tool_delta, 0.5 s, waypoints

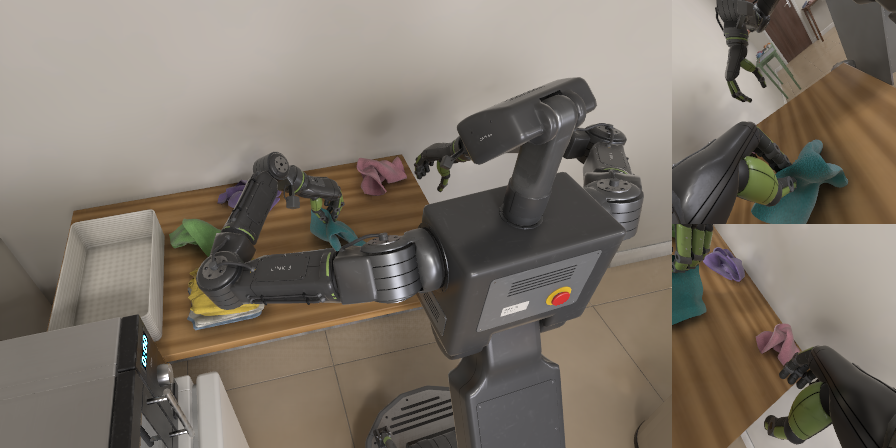R 224 844 1002, -5 100 6, -67 -8 74, 52, tips 15 13 125, 21 80 125, 4 80 125, -12 81 122, -28 83 109. L -42 862 890, 12 99 3, -94 13 -30, 4, tips 14 -33 125, 18 -52 126, 4 -52 126, -13 -47 122, -28 -49 110. Base. Camera 1863, -2 71 71, 100 3 0

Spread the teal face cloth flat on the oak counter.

R500500500500500500501t500500500i500501501m500500500r500500500l500500501 L500531517509501500496t503476492i502514495m500507497r500500500l500500500 B500500500
